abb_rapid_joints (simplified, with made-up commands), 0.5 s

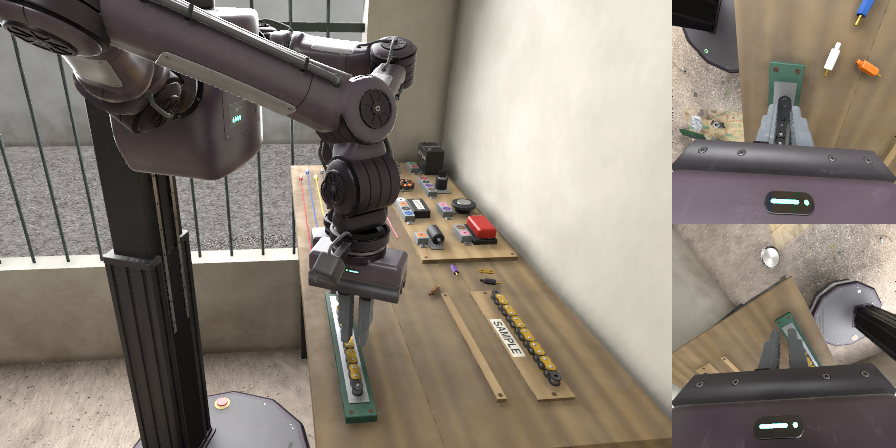R joints -36 124 24 115 -63 17 52, 424 -340 192, 0 0 -100, -100 9 0, 10. L joints 90 3 -112 103 -69 -5 119, 336 -40 60, 0 0 -100, 94 35 0, 17. Torso joints 810. Base. Camera 514 -845 596, -21 88 -44, 97 24 2
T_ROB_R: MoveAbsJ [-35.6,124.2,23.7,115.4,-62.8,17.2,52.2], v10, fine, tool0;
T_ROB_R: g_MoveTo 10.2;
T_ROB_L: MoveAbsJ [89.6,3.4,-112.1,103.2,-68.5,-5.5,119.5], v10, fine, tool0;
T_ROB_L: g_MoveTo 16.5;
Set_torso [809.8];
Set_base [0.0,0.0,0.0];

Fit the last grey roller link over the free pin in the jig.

T_ROB_L: MoveAbsJ [88.1,3.1,-113.3,102.0,-67.4,-6.7,118.5], v30, fine, tool0;
T_ROB_L: g_MoveTo 0.0;
Set_base [-0.1,-0.1,0.0];
